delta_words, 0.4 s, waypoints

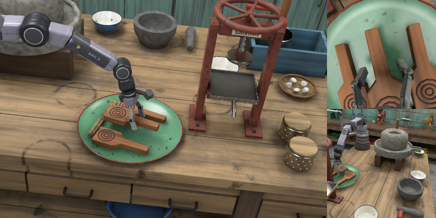R 8 1024 1187, 31 94 -11, -33 0 -94, 59. Camera 1078, 6 63 77, 100 -9 0

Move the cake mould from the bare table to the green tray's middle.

R down 32 tipaway 0 close 9
